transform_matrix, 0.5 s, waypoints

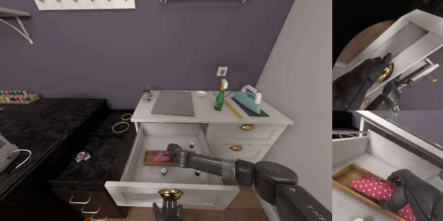R 593 6 51, 14 25 -96, 99 5 15, 51, tips 14 14 124, 21 81 126, 4 78 125, -13 77 122, -28 84 110. L 342 8 189, 98 1 22, -22 -1 98, 0, tips 64 -96 79, 23 -81 105, 5 -84 111, -14 -79 106, -23 -37 54. Base. Camera 155 3 681, 84 4 -54, 4 -100 -1
right matrix: -0.083 0.987 0.137 0.593 0.968 0.047 0.246 0.006 0.236 0.153 -0.959 0.051; gripper: 0.051; thumb: 0.014 0.014 0.124; index: 0.021 0.081 0.126; middle: 0.004 0.078 0.125; ring: -0.013 0.077 0.122; little: -0.028 0.084 0.110
left matrix: -0.008 -0.220 0.976 0.342 1.000 -0.006 0.006 0.008 0.005 0.976 0.220 0.189; gripper: 0.000; thumb: 0.064 -0.096 0.079; index: 0.023 -0.081 0.105; middle: 0.005 -0.084 0.111; ring: -0.014 -0.079 0.106; little: -0.023 -0.037 0.054
base: 0.000 0.000 0.000

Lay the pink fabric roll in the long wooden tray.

right matrix: -0.081 0.988 0.132 0.595 0.978 0.053 0.202 0.006 0.192 0.146 -0.970 0.058; gripper: 0.062; thumb: 0.015 0.005 0.124; index: 0.021 0.082 0.126; middle: 0.004 0.082 0.125; ring: -0.013 0.082 0.122; little: -0.027 0.084 0.110
left matrix: -0.004 -0.211 0.978 0.340 1.000 -0.009 0.002 0.008 0.008 0.977 0.211 0.189; thumb: 0.064 -0.096 0.080; ring: -0.013 -0.078 0.106
